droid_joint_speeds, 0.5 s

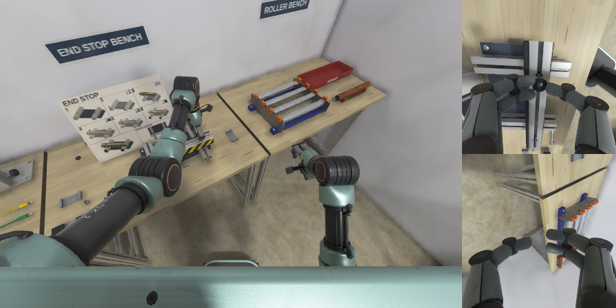R joints -7 3 135 1 -88 -16, 482 -248 1037, 64 -2 -77, 74 31 60, 20, tips 0 -19 130, 12 18 130, -12 18 131. L joints 50 -10 52 -6 -102 36, 646 144 992, 0 0 -100, -87 -50 0, 14, tips 0 18 130, 12 -14 131, -12 -12 130. Torso joints 820. Base. Head 0 54. Camera 127 -1 1572, 58 0 -81, 0 -100 0

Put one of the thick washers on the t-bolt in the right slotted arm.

[0.00, 0.00, 0.00, 0.00, 0.00, 0.00, 0.84, 0.000, 0.000, 0.000, 0.000, 0.000, 0.000, 0.000, 0.000, 0.000, 0.00, 0.00, -0.06, -0.02, 0.06, 0.00, 1.00, 0.000, 0.000, 0.000, 0.000, 0.000, 0.000, 0.000, 0.000, 0.000, 0.000, 0.000, 0.000, 0.000, 0.00, 0.00]
